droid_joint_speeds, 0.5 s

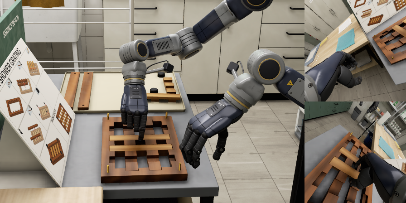R joints 30 50 -72 78 73 -69 -46, 494 -27 916, 1 -1 -100, 14 99 0, 24, tips 15 20 124, 15 74 126, 6 43 74, -10 40 65, -22 39 59. L joints -94 -46 105 123 43 -87 17, 418 309 1025, 0 0 -100, -100 0 0, 41, tips 15 -19 124, 21 -75 125, 4 -75 125, -12 -75 122, -27 -78 109. Torso joints 657. Base. Camera 733 1140 1545, -21 -89 -41, -98 22 2

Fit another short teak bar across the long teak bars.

[0.53, 0.00, -0.03, 0.42, 0.10, -0.29, -0.01, 0.74, 0.000, -0.001, 0.002, 0.000, 0.000, 0.000, 0.000, 0.000, 0.000, 0.000, 0.000, 0.000, 0.000, 0.000, 0.000, 0.01, 0.01, -0.01, 0.00, 0.00, 0.00, 0.00, 0.57, 0.000, 0.000, 0.000, 0.000, 0.000, 0.000, 0.000, 0.000, 0.000, 0.000, 0.000, 0.000, 0.000, 0.000, 0.000, 0.002, 0.000, 0.000, 0.000]
